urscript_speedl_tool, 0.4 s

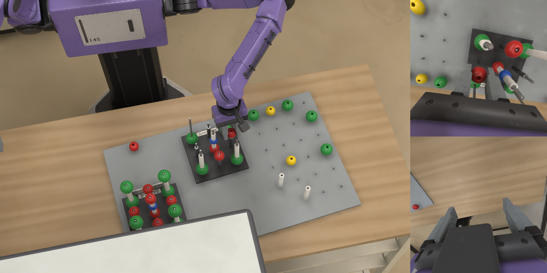R -663 1453 744, 0 100 0, -99 0 -12, 94. L 12 1630 872, 4 99 -13, -96 0 -29, 29. Base. Camera 2542, -4 88 47, 100 4 0

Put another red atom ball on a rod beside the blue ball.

speedl(in_tool([0.000, 0.000, 0.000, 0.00, 0.00, 0.00]), a=5) # right
rq_move(0) # right
speedl(in_tool([0.001, 0.001, 0.005, 0.00, 0.00, 0.00]), a=5) # left
rq_move(203) # left
set_base([0.000, 0.000, 0.000])
